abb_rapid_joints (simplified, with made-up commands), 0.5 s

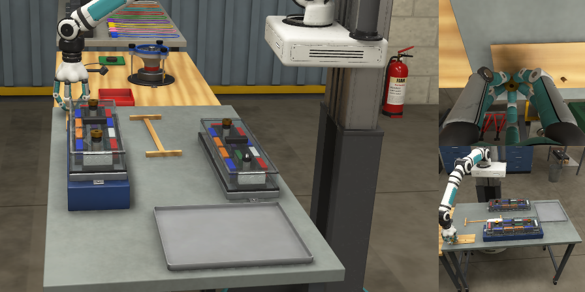R joints 14 80 44 0 56 -55, 751 -176 875, 0 0 -100, 76 65 0, 22, tips 0 -19 146, 17 -6 145, 11 15 145, -11 16 146, -18 -6 146. Torso joints 836. Base. Camera 540 2069 1583, -11 -93 -35, -99 10 5
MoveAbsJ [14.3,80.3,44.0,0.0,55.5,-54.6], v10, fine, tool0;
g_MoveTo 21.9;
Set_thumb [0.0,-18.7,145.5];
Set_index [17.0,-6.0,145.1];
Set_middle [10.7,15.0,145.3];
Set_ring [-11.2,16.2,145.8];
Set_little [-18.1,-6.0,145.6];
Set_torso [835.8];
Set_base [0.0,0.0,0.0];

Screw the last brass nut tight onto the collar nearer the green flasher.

MoveAbsJ [12.6,66.4,61.5,0.0,51.9,-59.7], v150, fine, tool0;
g_MoveTo 7.2;
Set_thumb [0.0,-9.3,140.4];
Set_index [6.4,-2.0,138.8];
Set_middle [3.6,4.9,138.9];
Set_ring [-3.9,4.9,138.5];
Set_little [-6.8,-2.2,139.2];
Set_base [0.0,-0.1,0.0];
